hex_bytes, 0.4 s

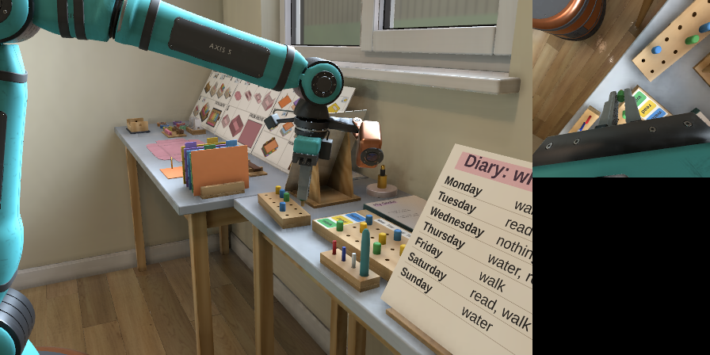R 70 302 924, -11 99 3, 21 0 98, 12. Camera 404, 0 28 96, 100 2 0

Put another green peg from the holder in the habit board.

56352E79A85D7F347EFF0
